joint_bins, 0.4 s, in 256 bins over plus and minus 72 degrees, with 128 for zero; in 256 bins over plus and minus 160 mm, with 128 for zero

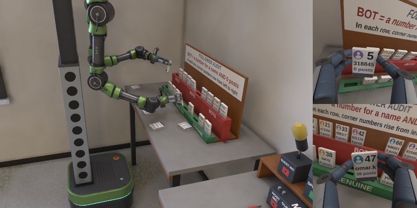R joints 23 -13 85 87 -69 -33, 533 -219 126, 98 17 6, 14 -94 32, 53, tips 0 -35 145, 12 35 147, -12 35 146. L joints 7 -10 111 74 -64 37, 588 142 241, 91 -23 -34, -19 -97 15, 53, tips 0 34 145, 12 -36 146, -12 -35 147. Torso joints 712. Base. Camera -63 -1709 824, 26 87 -43, 96 -28 1

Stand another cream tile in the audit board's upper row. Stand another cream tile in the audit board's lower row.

102 133 120 160 156 127 76 128 128 128 128 128 128 128 128 128 119 138 98 157 154 74 76 128 128 128 128 128 128 128 128 128 128 128 128 128
